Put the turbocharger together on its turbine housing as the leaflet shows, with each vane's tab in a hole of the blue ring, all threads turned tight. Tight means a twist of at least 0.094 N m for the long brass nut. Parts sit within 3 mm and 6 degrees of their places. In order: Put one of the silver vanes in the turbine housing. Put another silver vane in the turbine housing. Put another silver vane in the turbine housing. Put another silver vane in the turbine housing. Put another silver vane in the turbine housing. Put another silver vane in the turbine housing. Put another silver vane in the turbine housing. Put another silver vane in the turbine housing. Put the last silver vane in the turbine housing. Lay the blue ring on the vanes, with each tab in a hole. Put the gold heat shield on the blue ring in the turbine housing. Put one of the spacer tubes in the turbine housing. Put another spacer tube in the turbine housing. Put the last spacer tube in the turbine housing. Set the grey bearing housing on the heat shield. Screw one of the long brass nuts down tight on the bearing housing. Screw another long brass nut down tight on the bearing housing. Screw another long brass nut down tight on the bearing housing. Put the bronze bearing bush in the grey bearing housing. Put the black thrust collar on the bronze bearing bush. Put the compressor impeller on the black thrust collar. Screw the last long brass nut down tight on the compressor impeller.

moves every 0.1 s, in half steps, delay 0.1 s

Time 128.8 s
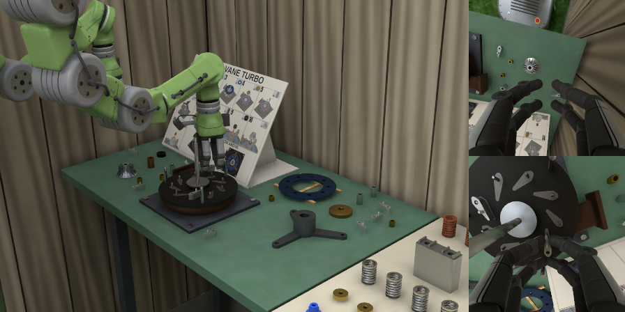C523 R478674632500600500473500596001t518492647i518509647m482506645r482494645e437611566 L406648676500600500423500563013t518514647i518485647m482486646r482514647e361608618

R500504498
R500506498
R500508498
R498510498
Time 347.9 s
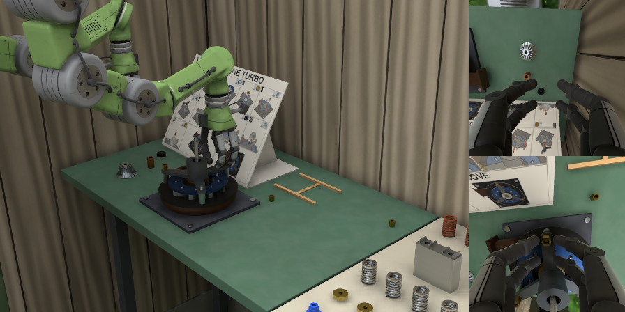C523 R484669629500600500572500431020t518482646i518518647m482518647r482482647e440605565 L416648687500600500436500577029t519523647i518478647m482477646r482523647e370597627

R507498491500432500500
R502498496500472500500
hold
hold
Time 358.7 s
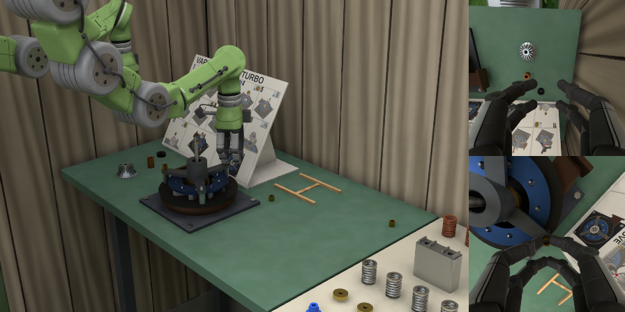C523 R491669631500600500529500596006t516489645i518511646m482504645r482496644e445609569 L416648688500600500436500577029t519523647i518478647m482477646r482523647e370597627

R501496492500534500500t504532480i499454464
hold
R509498493500504498500t500529480i500457465
Rt498519487i500460467
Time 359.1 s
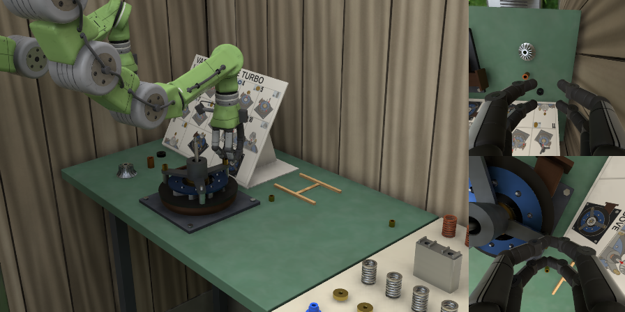C523 R489669632500600500543500590000t521501639i518505644m482504645r482496644e445610569 L415648688500600500436500577029t519523647i518478647m482477646r482523647e370597627

Rt497516491i500463472m500461470r500539471
Rt498486507i500508502m500509502r500491502
Rt498481507i500512502m500513502r500487502
R509504487
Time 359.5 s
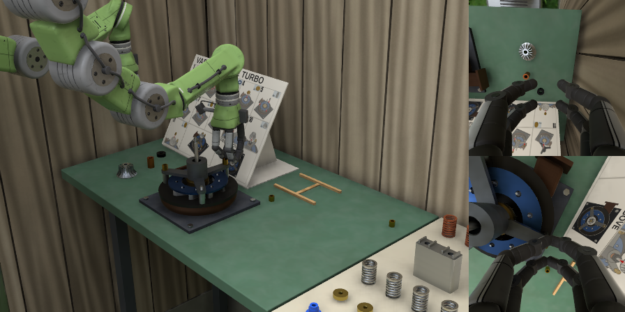C523 R489668632499600501543500590000t521498641i518510646m482509646r482491645e445610569 L416648688500600500436500577029t519523647i518478647m482477646r482523647e370597626

Rt498480506m500509501r500491501
Rt497481506i500503500
Rt498486504
Rt499500501
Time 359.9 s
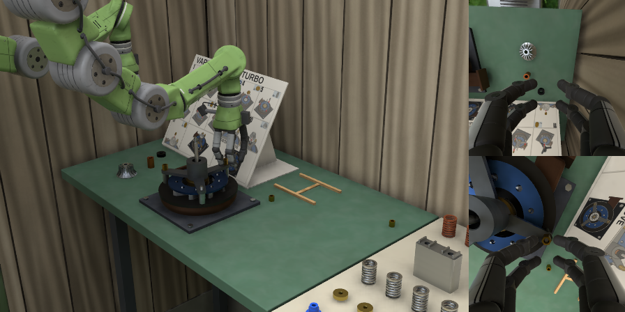C523 R491669630499600500543500590026t518476648i518518647m482518647r482482647e445610568 L417648687500600500436500577029t519523647i518478647m482477646r482523647e370597626

Rt500505499
Rt500506499
hold
hold
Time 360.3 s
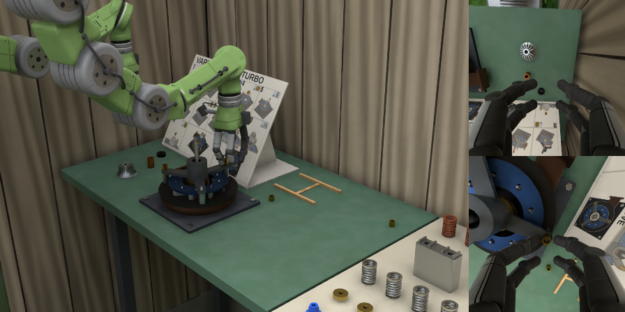C523 R491669631500600500543500590021t518481647i518518647m482518647r482482647e445610568 L416648688500600500436500577029t519523647i518478647m482477646r482523647e370597626

hold
hold
R502500496
hold
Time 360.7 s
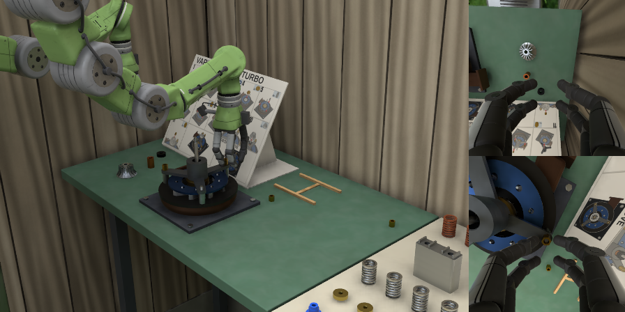C523 R491669630500600500543500590020t518481647i518518647m482518647r482482647e445610568 L416648687500600500436500577029t519523647i518478647m482477646r482523647e370597627

hold
hold
R506480501500494500500i500501500r500499500
R516466505500484500500
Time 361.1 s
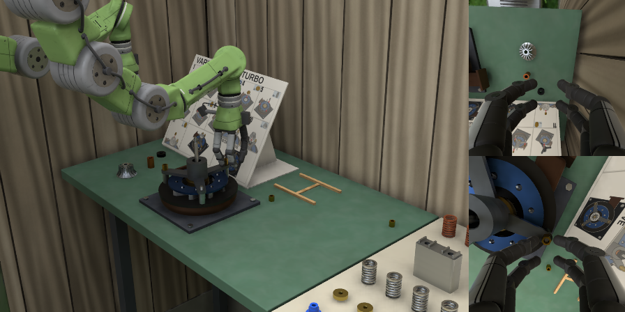C523 R491668630500600500542500591020t518481647i518518647m482518647r482482647e445609568 L416648688500600500436500577029t519523647i518478647m482477646r482523647e370597627

R535488507500454500500
R548526500500424500500
R549544484500406500500
R542542470502400500500
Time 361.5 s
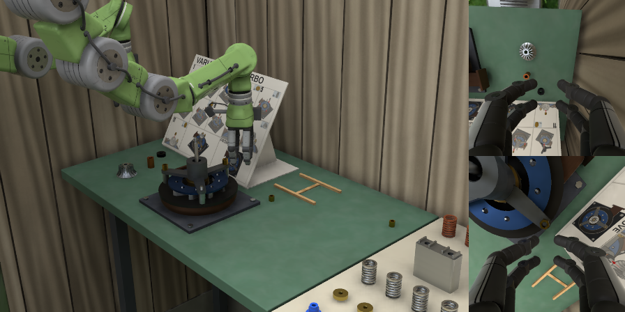C523 R500671631499600499496501600021t518481647i518519647m482518647r482481647e451605571 L416648688500600500436500577029t519523647i518478647m482477646r482523647e370597627

R535540459502398498500
R530538455502398498500
R528536453500400498500
R524532458500406500500
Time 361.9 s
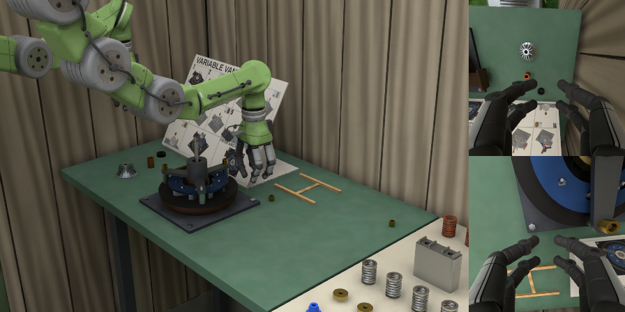C523 R507679622500600500431500572021t518481647i518519647m482518647r482481647e453607567 L416648687500600500436500577029t519523647i518478647m482477646r482523647e370597626

R521526464500424500500
R516520475500444500500
R507510485500470498500
hold
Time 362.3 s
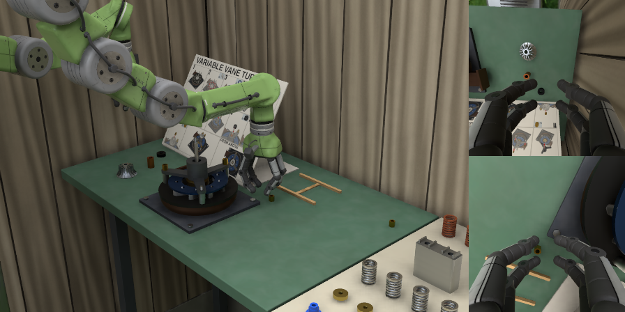C523 R511683617500600500407500538021t518481647i518519647m482518647r482481647e455607565 L416648688500600500436500577029t519523647i518478647m482477646r482523647e370597627

R498498496
R500496498500500500500
R500498498
hold
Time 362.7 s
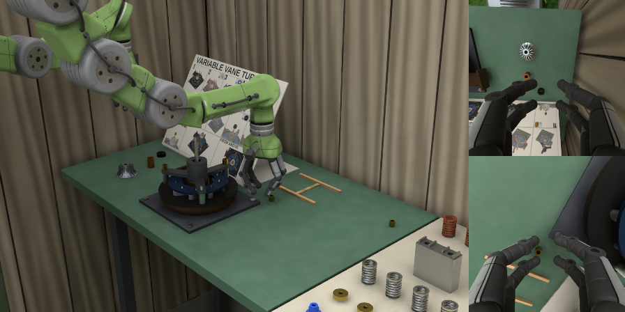C523 R511683617500600500407500537021t518481647i518519647m482518647r482481647e455607565 L416648687500600500436500577029t519523647i518478647m482477646r482523647e370597626

hold
hold
R496498498
hold
hold
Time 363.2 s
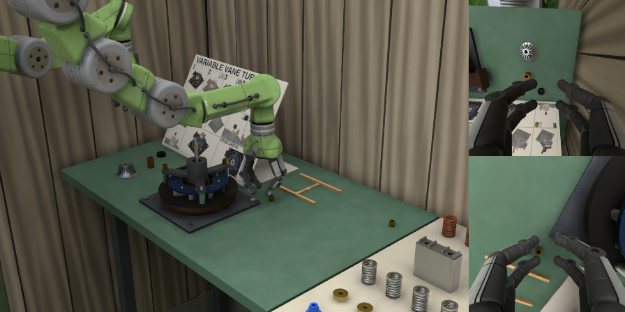C523 R510684617500600500407500537021t518481647i518519647m482518647r482481647e455607565 L416648687500600500436500577029t519523647i518478647m482477646r482523647e370597626

hold
hold
B507500500
B518501500
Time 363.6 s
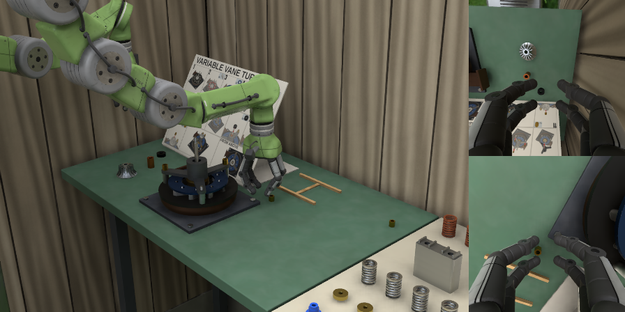C523 R510683617500600500407500537021t518481647i518519647m482518647r482481647e455607565 L417648688500600500436500577029t519523647i518478647m482477646r482523647e370597627

R502500502 B527501500
B526501500
R504504506 B516500500
hold
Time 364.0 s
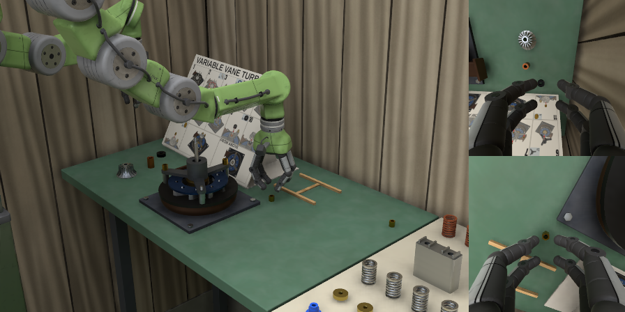C523 R519685625499600499407499537021t518481647i518519647m482518647r482481647e463607572 L426649695499600500436500577029t519523647i518478647m482477646r482523647e378597633

hold
hold
hold
hold
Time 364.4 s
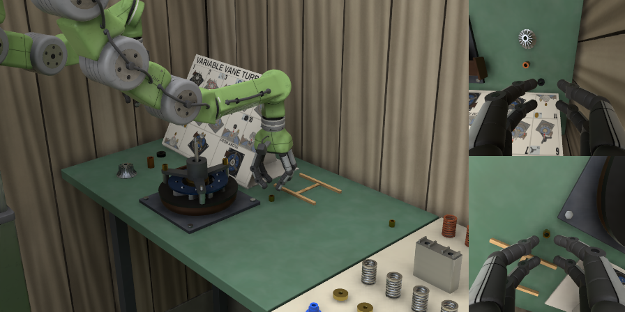C523 R517682622500600500407500537021t518481647i518519647m482518647r482481647e462608571 L422647693501600501436500577029t519523647i518478647m482477646r482523647e377597632

hold
hold
hold
hold
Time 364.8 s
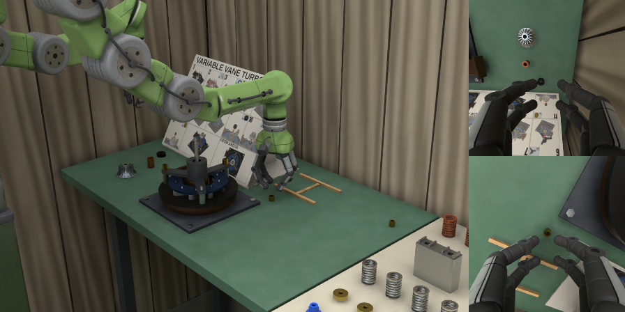C523 R519684624499600499407500537021t518481647i518519647m482518647r482481647e463607572 L425649695500600500436500577029t519523647i518478647m482477646r482523647e378597633

hold
L496496494
hold
R502500502
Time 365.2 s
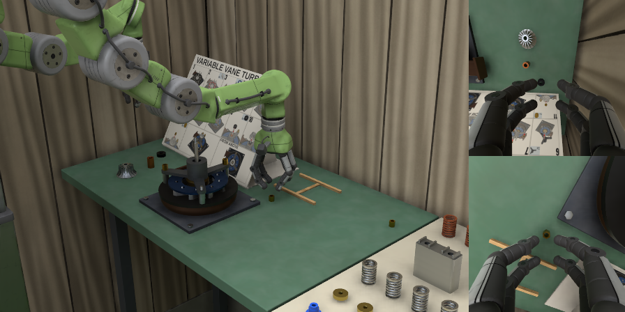C523 R517683623500600500407500537021t518481647i518519647m482518647r482481647e462607571 L424648694500600500436500577029t519523647i518478647m482477646r482523647e378597633

hold
hold
R498512496
R496526496
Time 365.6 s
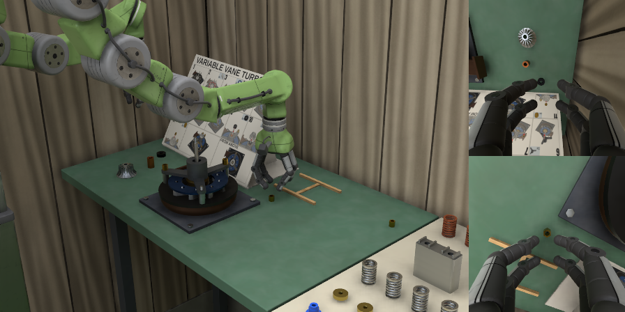C523 R518684624500600500407500537021t518481647i518519647m482518647r482481647e463607572 L424648694500600500436500577029t519523647i518478647m482477646r482523647e378597633

R496532496
R500528498
R500518498
hold
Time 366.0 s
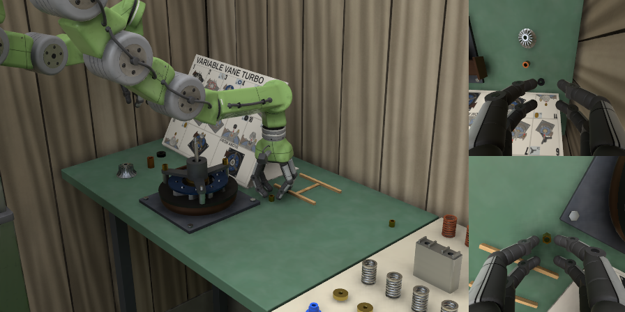C523 R518690624499600500407500537021t518481647i518519647m482518647r482481647e464606573 L424648694500600500436500577029t519523647i518478647m482477646r482523647e378597633

hold
hold
R496496496
R496496496
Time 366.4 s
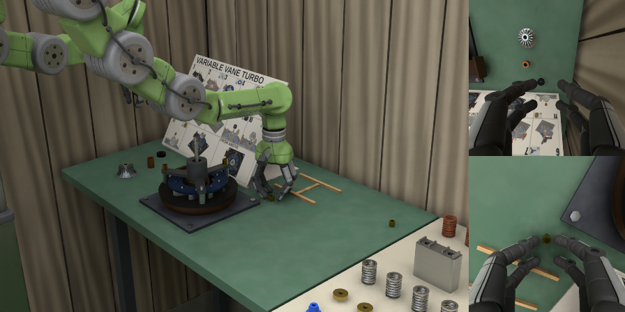C523 R518690623500600500407500537021t518481647i518519647m482518647r482481647e463607573 L424648694500600500436500577029t519523647i518478647m482477646r482523647e378597633

hold
hold
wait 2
Rt500504500i500497500m500497500r500503500
Rt500506500i500495500m500495500r500505500
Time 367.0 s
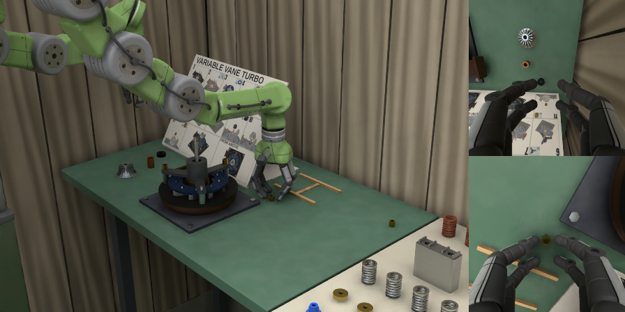C523 R518690623500600500407500537021t518482647i518519647m482518647r482481647e463607572 L424648694500600500436500577029t519523647i518478647m482477646r482523647e378597633

Rt500506499i500495500m500495500r500505500
Rt500505500i500495500m500495500r500505500
Rt500501500i500498500m500498500r500502500
Rt500512495i500483493m500484493r500515493
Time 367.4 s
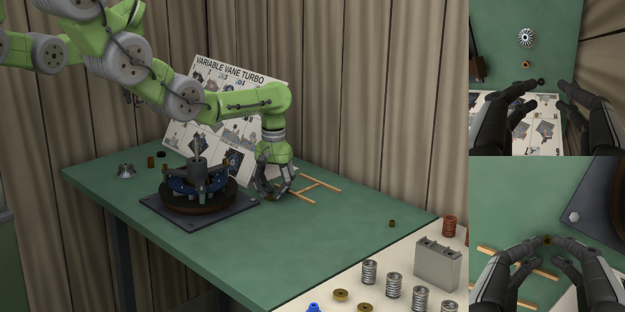C523 R518690623500600500407500537011t518488647i518514647m482512647r482487647e463607572 L424648694500600500436500577029t519523647i518478647m482477646r482523647e378597633

Rt500522488i500469483m500471483r500528484
Rt500523487i500468481m500472483r500528483
Rt500521489i500470483m500478487r500522488
Rt500520490i500471484m500480488r500521489
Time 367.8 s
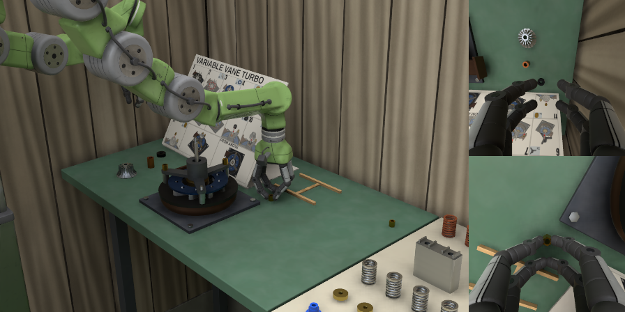C523 R518690623500600500407500537007t518490646i518512646m482505643r482494643e463607572 L424648694500600500436500577029t519523647i518478647m482477646r482523647e378597633

Rt500519490i500472485m500480489r500520489
R498494496t500519491i500473486m500481490r500519490
R494476495500492500500t500518491m500482490
R487460491500482500500i500474486r500518490
R473454484500456500500t501518492i500474487m500483491r500517491
